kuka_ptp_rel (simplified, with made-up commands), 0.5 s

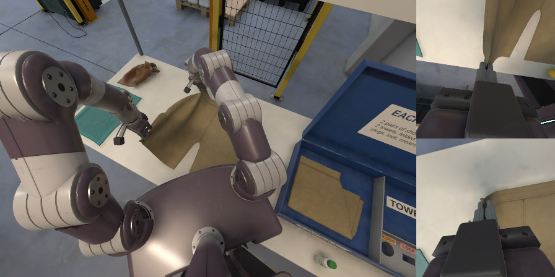R joints -2 66 6 60 -21 39 65, 635 -218 890, 19 -22 -96, -74 -68 1, 7. L joints -12 19 15 118 0 28 -36, 383 118 996, 0 0 -100, -74 -67 0, 5. Torso joints 757. Base. Head -20 64. Camera 2 -21 1612, 41 -15 -90, -34 -94 0

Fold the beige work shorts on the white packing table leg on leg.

R: PTP_REL {A1 0.15, A2 -0.76, A3 0.37, A4 0.87, A5 -0.13, A6 -0.63, A7 0.12}
R: GRIP(6.0)
L: PTP_REL {A1 -0.38, A2 -0.47, A3 0.06, A4 0.50, A5 -0.23, A6 -0.19, A7 0.58}
L: GRIP(0.0)
SET_base({forward -50.1, left -43.4, turn_left 0.02})
